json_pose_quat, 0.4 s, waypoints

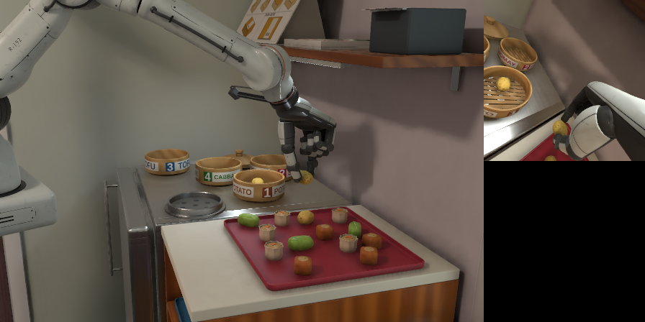R 692 -363 111, 4 -9 -99, 99 16 3, 14, tips 22 42 176, 21 94 178, 9 62 91, -15 59 81, -31 59 74. Base. Camera -117 -1175 440, 59 77 -26, 79 -61 0
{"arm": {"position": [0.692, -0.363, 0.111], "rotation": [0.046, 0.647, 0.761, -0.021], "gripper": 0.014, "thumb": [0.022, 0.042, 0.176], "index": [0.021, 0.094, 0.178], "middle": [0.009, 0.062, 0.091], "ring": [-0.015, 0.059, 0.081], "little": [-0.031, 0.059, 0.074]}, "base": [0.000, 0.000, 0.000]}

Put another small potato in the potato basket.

{"arm": {"position": [0.700, -0.267, 0.109], "rotation": [0.005, 0.626, 0.780, -0.004], "gripper": 0.000, "thumb": [0.021, 0.048, 0.175], "index": [0.022, 0.088, 0.176], "middle": [0.009, 0.063, 0.091], "ring": [-0.015, 0.060, 0.082], "little": [-0.030, 0.058, 0.075]}}
